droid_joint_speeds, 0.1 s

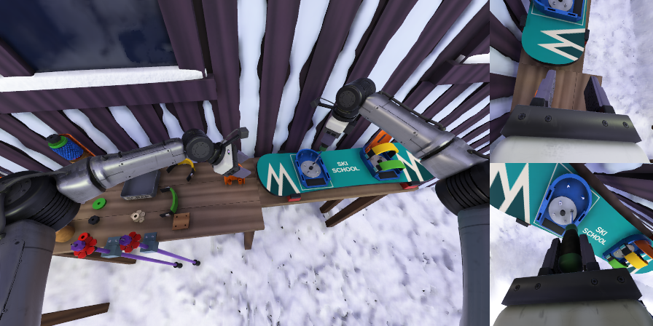R joints 86 47 -81 76 86 -95 164, 617 -359 221, 0 0 -100, 70 -71 0, 29. L joints 87 27 -95 95 109 -44 -32, 536 -35 207, 0 -71 -71, -100 0 0, 50. Torso joints 303. Base. Head -6 55. Camera 232 -8 662, 57 -6 -82, -11 -99 0

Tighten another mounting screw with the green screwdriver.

[0.04, 0.03, 0.03, 0.05, -0.01, -0.02, -0.33, 1.00, 0.00, -0.01, 0.00, -0.01, 0.00, 0.00, 0.00, 0.47, 0.000, 0.000, 0.000, 0.00, 0.00, 0.00]
